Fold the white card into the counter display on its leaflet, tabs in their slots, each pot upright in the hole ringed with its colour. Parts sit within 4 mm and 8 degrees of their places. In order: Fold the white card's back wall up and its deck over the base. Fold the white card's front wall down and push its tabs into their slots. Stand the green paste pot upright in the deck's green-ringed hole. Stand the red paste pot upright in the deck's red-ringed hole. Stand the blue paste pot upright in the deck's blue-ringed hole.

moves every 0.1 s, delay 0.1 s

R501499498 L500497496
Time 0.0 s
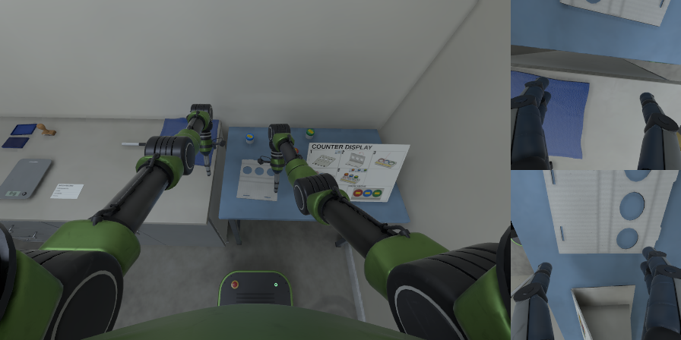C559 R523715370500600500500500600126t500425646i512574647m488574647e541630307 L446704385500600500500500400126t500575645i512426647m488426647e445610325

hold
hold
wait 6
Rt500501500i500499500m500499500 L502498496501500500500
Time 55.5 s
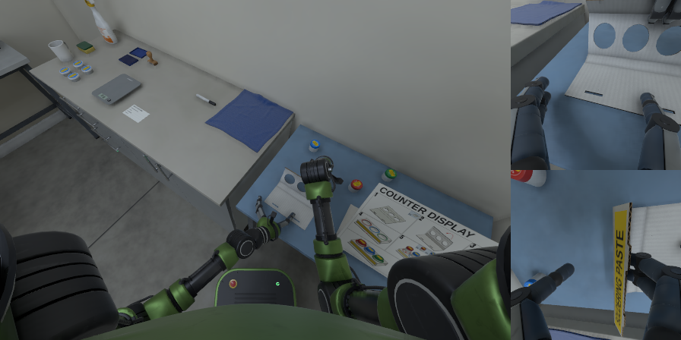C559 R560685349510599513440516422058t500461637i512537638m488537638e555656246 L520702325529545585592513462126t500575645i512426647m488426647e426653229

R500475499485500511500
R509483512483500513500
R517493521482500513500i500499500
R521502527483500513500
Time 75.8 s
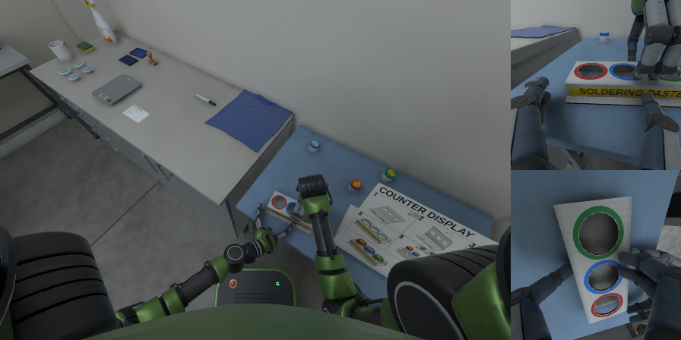C559 R544701324488597480452476416059t500462637i512538637m488538638e556656236 L520703317540525588590511457126t500576645i512426647m488426647e421651227

Lt500491504
hold
Rm500498501
hold
L497511502
R500506499m500497501 L496506501t500491503
R501506501 L495498499
R503500504 L493492494t500490503
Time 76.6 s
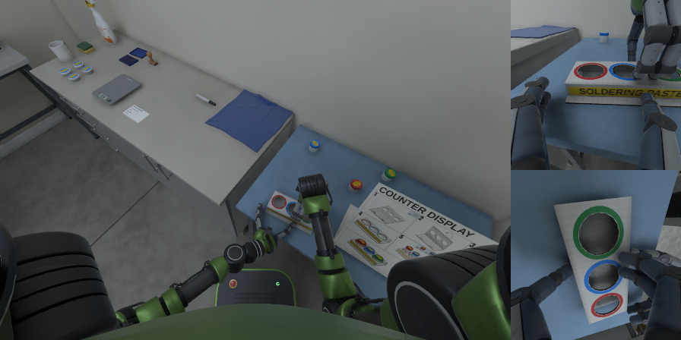C559 R544700324487597480452476416059t500462637i512538638m488538638e556656237 L520702317539525588590511457126t500576645i512426647m488426647e420651227

R504491506t500506499m500496500 L491488489t500492503
R504479507m500494500 L491483485t500499500
R503467506t500499500i500498500m500497499 L491475483t500506498
R503462504t500495501i500499499m500501499 L492469483t500508497
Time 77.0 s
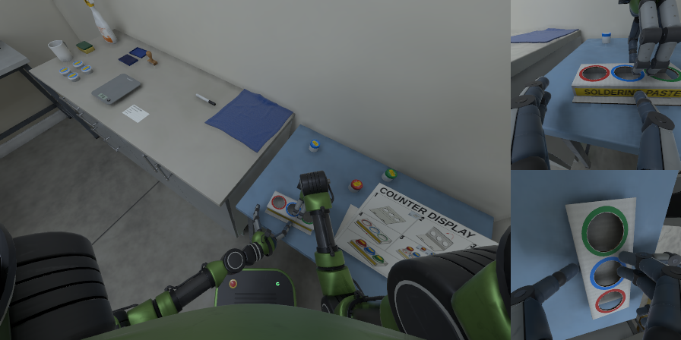C559 R545698325488597479452476416052t500468636i512538639m488536639e556656238 L517698313537526589590515459124t500567648i512426647m488426647e415649224

R502464503t500494501 L492469484
R502470502t500495501i500500499 L493473487
R501481502t500497500 L496483491
L498492496
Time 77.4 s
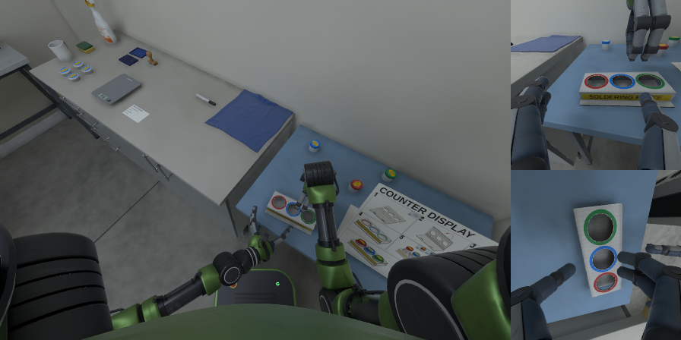C559 R546685327488597480452477416057t500463637i512537638m488537638e555656242 L514688308537526589590516458126t500574646i512426647m488426647e408646223

hold
hold
hold
L500500499
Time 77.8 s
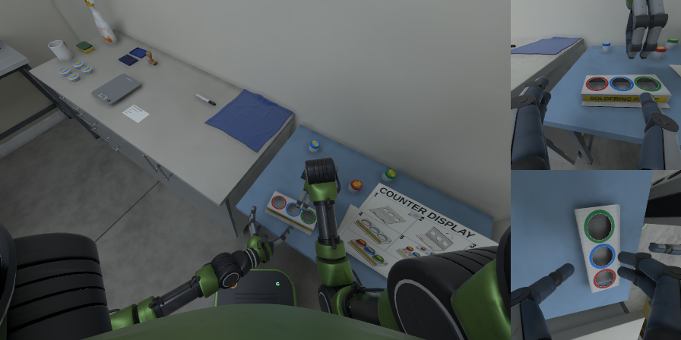C559 R546683327488597480452477416058t500461637i512537638m488537638e555656244 L514686307536526589590516459126t500575646i512426647m488426647e406645223

hold
hold
R499500499
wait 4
Rt500495503i500505503m500505503
Rt500483508i500517508m500517508
Rt500474509i500524509m500524509
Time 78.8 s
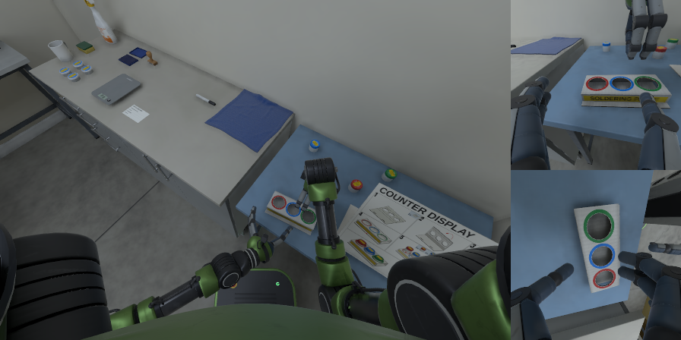C559 R546683327488597480452477416063t500459638i512540640m488540639e555656244 L514686307536526589590516459126t500575646i512426647m488426647e406645223

Rt500472507i500530506m500530506
Ri500520502
Ri500512499
Rt500495498i500504499m500504499
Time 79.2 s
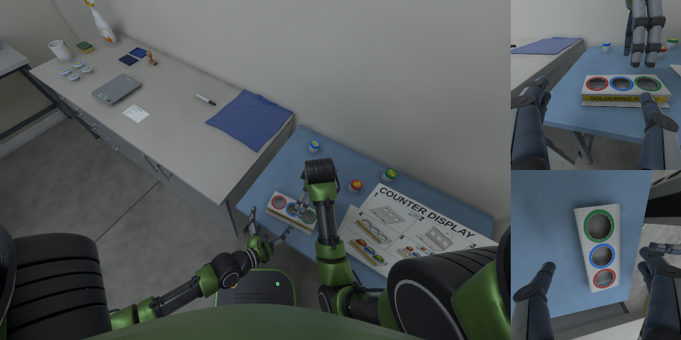C559 R546683327488597480452477416125t500429647i512571647m488572647e555656243 L514686307536526589590516459126t500575646i512426647m488426647e406645223

Rt500497499
R500499499t500497499m500501500 L500499499
R500495499e500495500 L500495499e500495501
R500487499e500488500 L500487499e500488501
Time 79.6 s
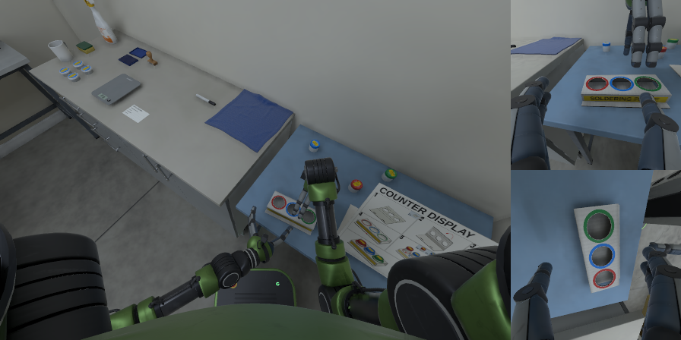C559 R546683327488597480452477416126t500425646i512574647m488574647e555656243 L514686307536526589590516459126t500575646i512426647m488426647e406645223

R500478499e500480501 L500478499e499480501
R500471499e500476502 L500471499e499476500
R500469499e500475503 L500469499e499474500
R500472499e500475501 L500473499e500475500
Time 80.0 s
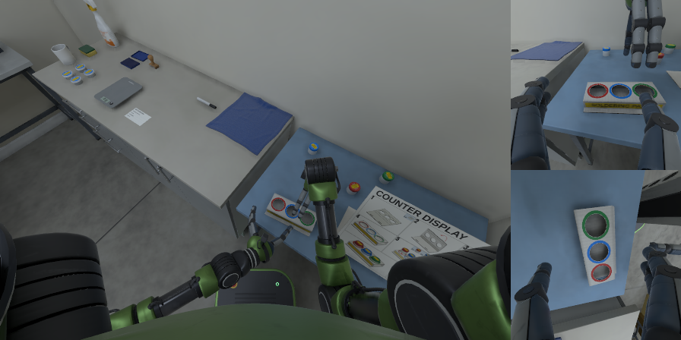C559 R546682327488597480452477416126t500425646i512574647m488574647e555657244 L514685307536526589590516459126t500575646i512426647m488426647e406646222

R500474499e500475501 L500475499e500475501
R500476499e500475500 L500476499e500475501
R500478499e500475499 L500478499e501475501
R500484499e500477497 L500484499e501478502
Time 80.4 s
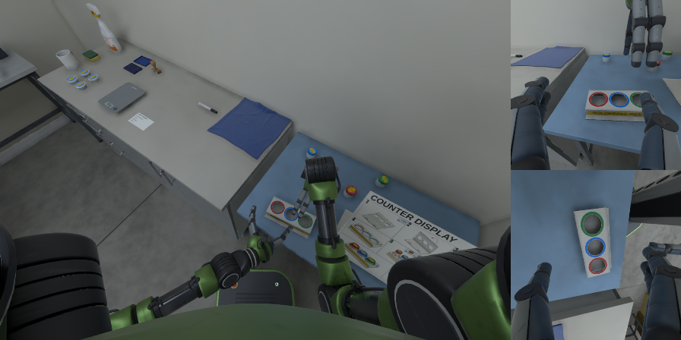C559 R546682327488597480452477416126t500425646i512574647m488574647e555656244 L514685307536526589590516459126t500575646i512426647m488426647e406645222

hold
hold
hold
hold
hold
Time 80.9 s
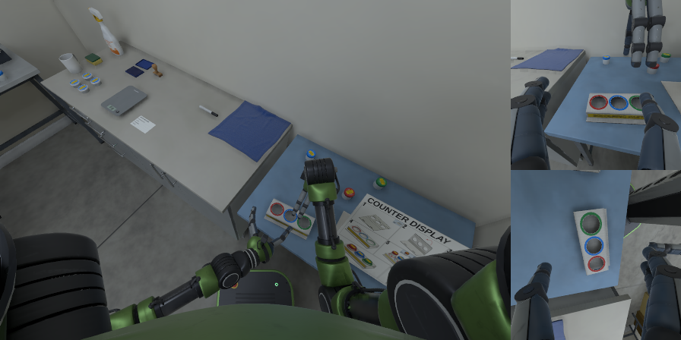C559 R546683327488597480452477416126t500425646i512574647m488574647e555656243 L514686307536526589590516459126t500575646i512426647m488426647e406645223

R508501505500503499500t500504500i500497500m500497500 L497489501
R517503510500506499500t500512500i500488500m500488500 L492483504500499501500
R528504517501510498500i500488500 L481493510498498502500
R536505521501512498500t500511499i500489499m500490499 L471511516496497504500
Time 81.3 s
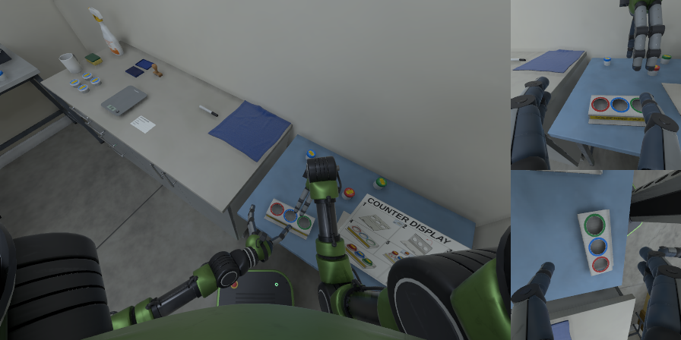C559 R549684329488597480448477418117t500432646i512567647m488567647e555656245 L512683308536526590590516459126t500575646i512426647m488426647e406644221

R544505525502515497500t500510499i500489499m500490499 L464526519494495506500
R555503530502518496500t500511500i500489500m500489500 L460537519490491510500
R564502533502521496500t500512500i500489500m500488500 L461542516487489513500
R569501533502522495500t500505501i500496501m500496501 L468538512486488514500
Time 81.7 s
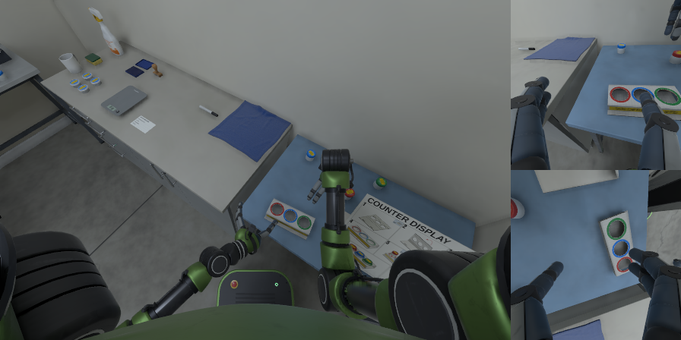C559 R565686339488598484432480429091t500445645i512553646m488554647e555656252 L499693315527537589591521464126t500575646i512426647m488426647e412643211

R571500532502522495500t500501500i500498500m500499500 L477528508488489512500
R572499530502522495500t500503500i500497500m500498500 L487515504
R573499528502523495500t500513500i500490500m500490500
R574501525502524495500t500503500i500498500m500496500
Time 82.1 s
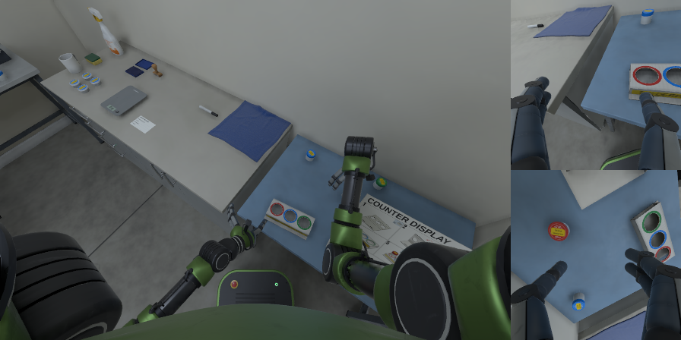C559 R593686351489599490413485453078t500452646i512547647m488548647e561652269 L491703317511551585592528471126t500575646i512426647m488426647e416645210

R574503523502524494500t500508500i500493500m500493500
R575506521502525494500t500496500i500503500m500502500
R574511518502527494500
R574517515503528494500
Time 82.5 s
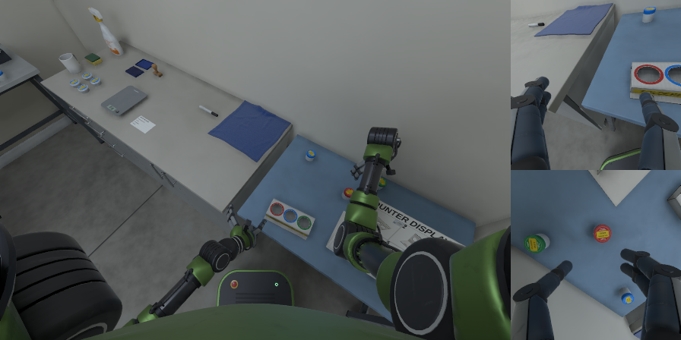C559 R616688359491599494403490477071t500456646i512544647m488544647e569648279 L491703317511551585592528471126t500575646i512426647m488426647e416645211

R571524510503529493500
R564532505503530493500
R552536500502526494500
R534533498502518495500
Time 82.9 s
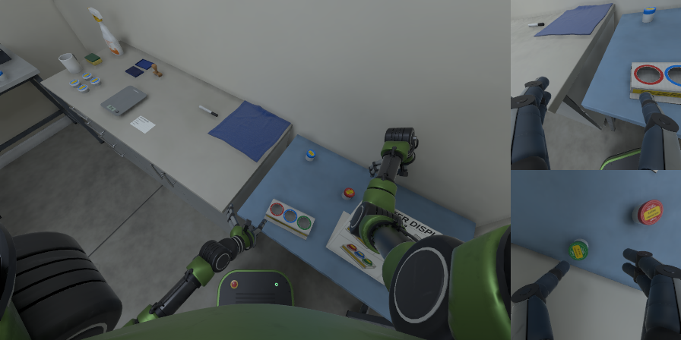C559 R641697362497600499401497512077t500452646i512547647m488546647e580640290 L491703317511551585592528471126t500575646i512426647m488426647e416645210

R517525498501509497500
R505514499
R501505499
hold
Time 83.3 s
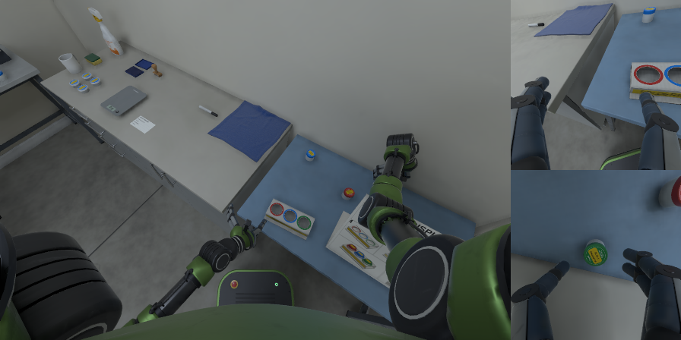C559 R648706362499600500403500523077t500452646i512547647m488546647e585635294 L491702317511551585592528471126t500575646i512426647m488426647e415645210

R499499499
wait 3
R499498499
hold
hold
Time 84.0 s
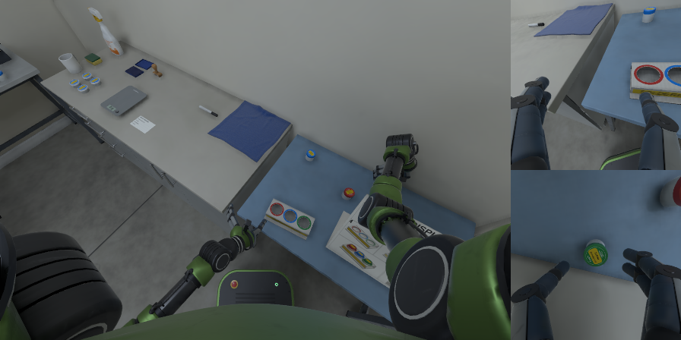C559 R648706362500600500403500523077t500452646i512547647m488546647e585636294 L491703317511551585592528471126t500575646i512426647m488426647e415645211

hold
R501509502t500504500i500495500m500496500
R502520504500501499500
R502526504m500496500
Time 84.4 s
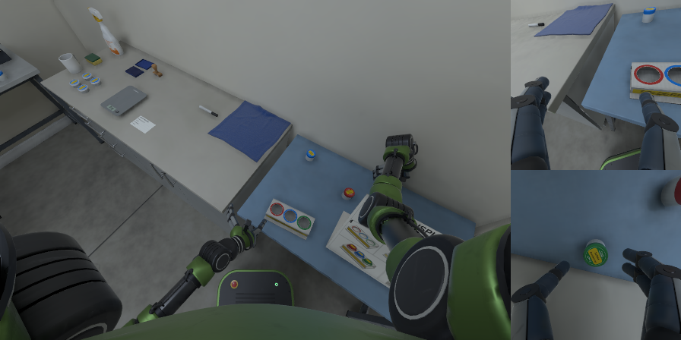C559 R648709363500600500403500524072t500455646i512544647m488544647e586634296 L491702317511551585592528471126t500575646i512426647m488426647e416645211

R500525502t500504500i500495500m500495500
R500516500501500500500t500504500i500495500m500495500
Rt500504500i500495500m500495500
Rt500505500i500495500m500495500
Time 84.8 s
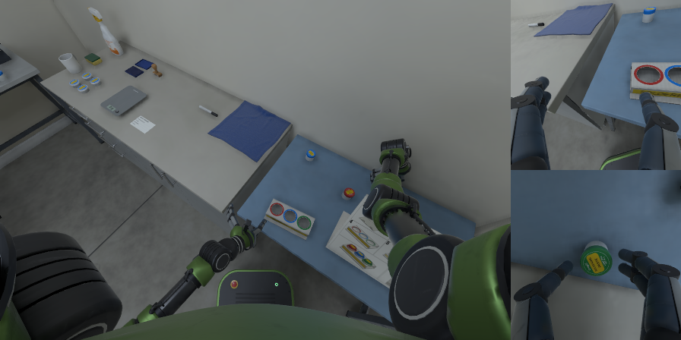C559 R648716364500600500403500524064t500458646i512540647m488540647e588631298 L491703317511551585592528471126t500575646i512426647m488426647e415645210

R499499499t500505500i500495500m500495500
Rt500505500i500495500m500495500
Rt500505500i500495500m500495500
Rt500506500i500495500m500495500
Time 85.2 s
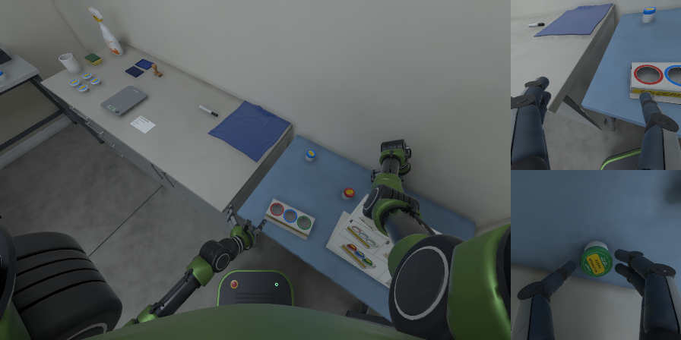C559 R648716364500600500403500524053t500464646i512534647m488535647e588631299 L491702317511551585592528471126t500575646i512426647m488426647e416645211

Rt500506500i500495500m500494500
Rt500506500i500495500m500494500
Rt500506500i500495500m500494500
Rt500506500i500494500m500494500
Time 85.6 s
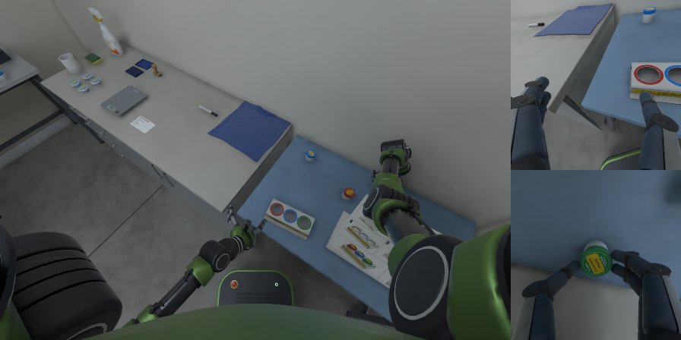C559 R648716364500600500403500524041t500470646i512529647m488528647e588631299 L491703317511551585592528471126t500575646i512426647m488426647e415645210

Rt500501499i500499499m500494499
Rt500504499i500497499m500497499
Rt500510497i500493498m500494498
Rt500515496i500490498m500492498
R499496499t500516495i500489497m500490497
